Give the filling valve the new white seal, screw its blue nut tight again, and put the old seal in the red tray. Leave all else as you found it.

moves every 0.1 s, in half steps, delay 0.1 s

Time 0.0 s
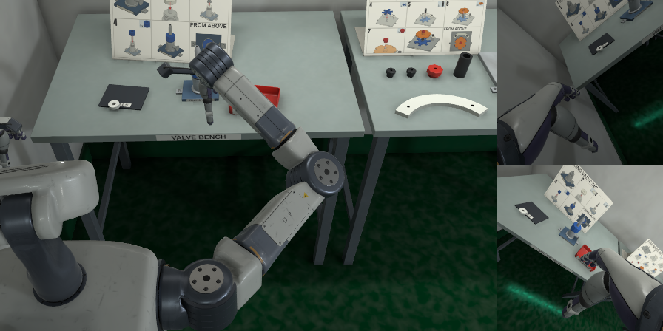C548 R473703486500600500497500600096t515488623i521606624m504606625r487607622l472604602e532697419 L349725464500600500503500400096t515512623i521394624m504394625r487393622l472396602e318741401

hold
B500500498
B501500492
B502500483
B503500475
B505500467
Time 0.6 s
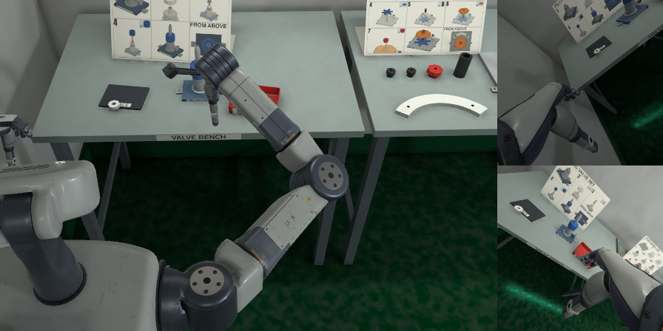C548 R480703484500600500502500600096t515488623i521606624m504606625r487607622l472604602e535697415 L355725468500600500498500400096t515512623i521394624m504394625r487393622l472396602e321741407

B506500459
B507501451
B507501444
B508501438
B509502433
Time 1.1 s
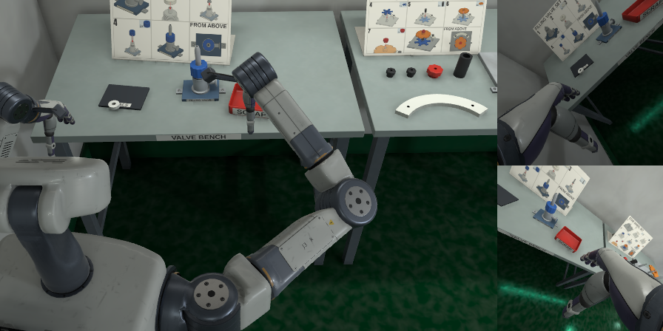C548 R504703476500600500518500598096t515488623i521606624m504606625r487607622l472604602e546697401 L378725481500600500482500402096t515512623i521394624m504394625r487393622l472396602e332741424

B510502429
B511503425
B511504421
B511505420
B511506419
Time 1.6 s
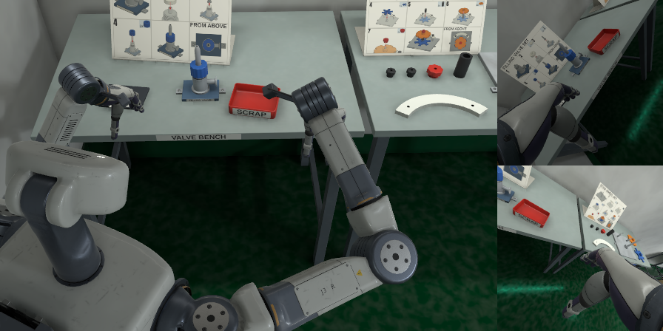C548 R540703455500600500545500589096t515488623i521606624m504606625r487607622l472604602e559697371 L420725494500600500455500411096t515512623i521394624m504394625r487393622l472396602e359741451

B511506418
B511507416
B510507417
B508507421
B507508423
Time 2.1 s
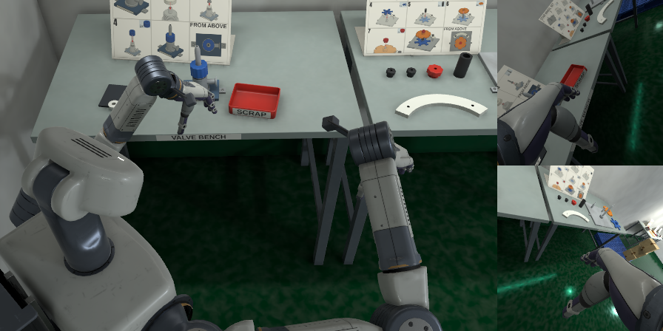C548 R570703417500600500572500569096t515488623i521606624m504606625r487607622l472604602e560697329 L471725494500600500428499431096t515512623i521394624m504394625r487393622l472396602e403741475

B507508426
B507507431
B505507437
B504507442
B503506448
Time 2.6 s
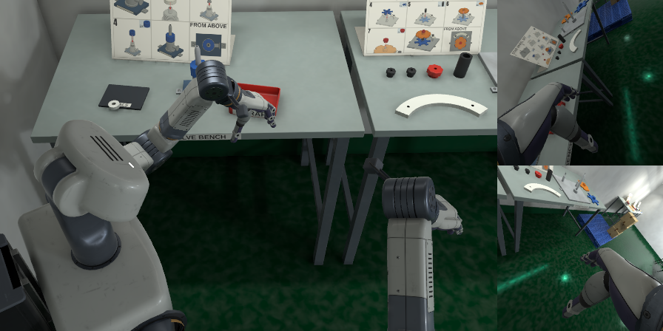C548 R582703383500600500587500549096t515488623i521606624m504606625r487607622l472604602e550698300 L505725483500600500413500451096t515512623i521394624m504394625r487393622l472396602e435741481

B502505456
B502504464
B502503471
B501502479
B500501488
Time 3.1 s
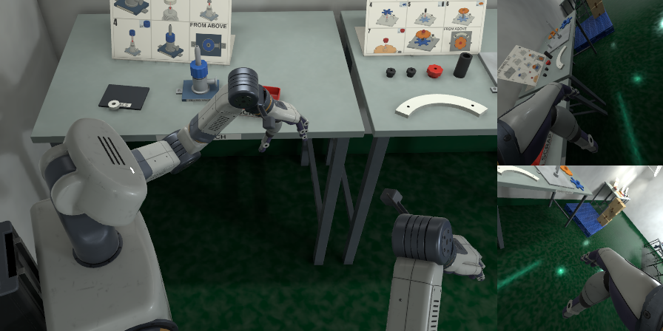C548 R584703365500600500593500537096t515488623i521606624m504606625r487607622l472604602e542697286 L521725473500600500407500463096t515512623i521394624m504394625r487393622l472396602e451741481

hold
hold
hold
hold
hold
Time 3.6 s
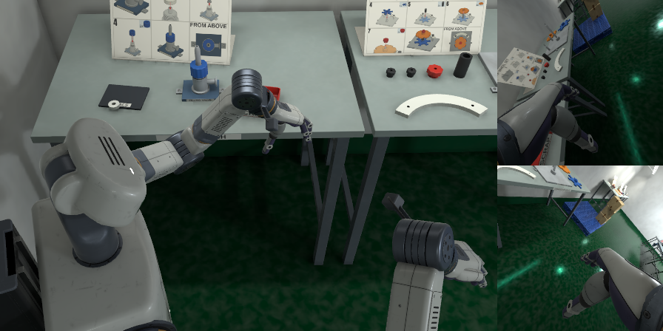C548 R584703364500600500593500537096t515488623i521606624m504606625r487607622l472604602e542697286 L521725473500600500407500463096t515512623i521394624m504394625r487393622l472396602e451741481

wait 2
Li501500500r500513502l500503502
Li502500500m501500500r501546492l502524507
Lm502500500r502561468l506556494
Li502500500r502550450l507561465
Lr501521456l504539454
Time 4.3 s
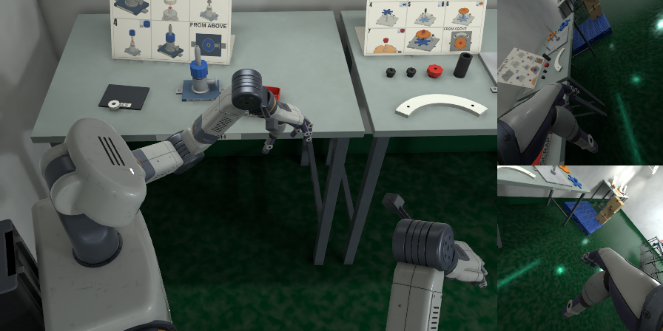C548 R584703364500600500593500537096t515488623i521606624m504606625r487607622l472604602e542697286 L521725473500600500407500463096t515512623i523395624m505394625r488438613l474423609e451741481

Lr501505475l502510464
Ll500499488
Lt500498501i500503501m500502500r501500496l501499495
L488496517t500488501i500515501m500512500e478488517
L472490542e447472542
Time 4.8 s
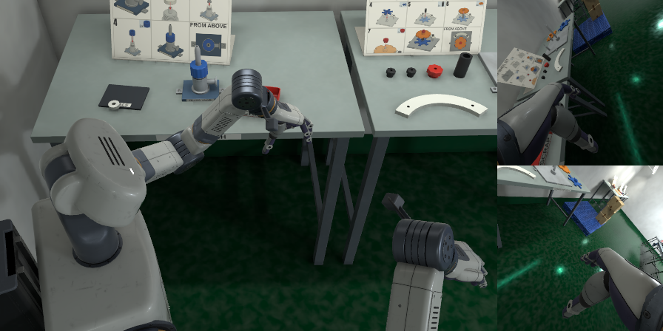C548 R584703364500600500593500537096t515488623i521606624m504606625r487607622l472604602e542697286 L521725473500600500407500463096t515512623i524395625m506394625r490460567l479461562e451741481

L455484569500498500500t500487501i500511500m500512500e415454560
L443480586500496500500t500494501i500499500m500503500l500500499e390438564
L440478591499496498500t500498500i500501500m500501500e377430557
L440478591499496498500t500494500i500503500m500503500r500500499e381428543
L440478591500494500500t500482499i499510500m500509499r500500497l500499498e400444525
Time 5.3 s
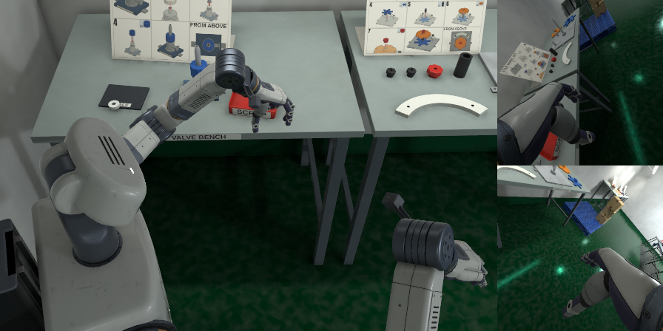C548 R584703364500600500593500537096t515488623i521606624m504606625r487607622l472604602e542698286 L508720492500600500408500461074t515497625i524409626m506407625r490460566l479461560e423725496

L441478593500494500500t500501500i500500499m500501500r500500499l500500499
L444480590500494500500t500505500i500497500m501500500r500500501l500500501
L442480592500494500500
L440478591500494500500
L441478590500494500500
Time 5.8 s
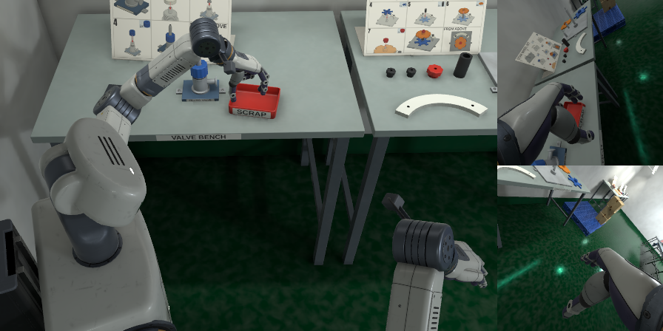C548 R584703364500600500593500537096t515488623i521606624m504606625r487607622l472604602e542697286 L493714517500600500410500456070t515495625i524410626m507411625r490460566l478461560e406716498

L441480593500494500500
L441482593501494502500
L439484594501494502500
L440488591501494502500
L440492591
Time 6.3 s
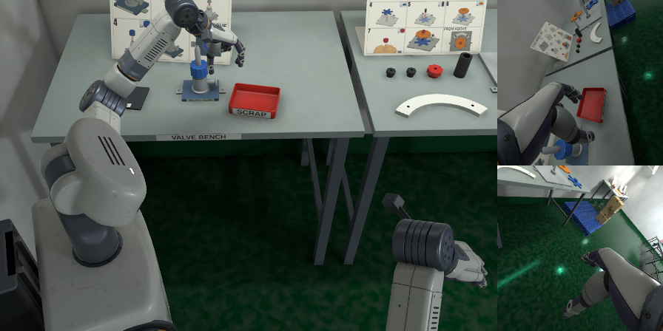C548 R584703364500600500593500537096t515488623i521606624m504606625r487607622l472604602e542697286 L479710538500600499412500452071t515496625i524410626m507411625r490460566l478461560e401713498

L441496593502496499500
L440500596502494499500e501476504
L442506592e507474505
L448506579501496502500e511476504
L460504562
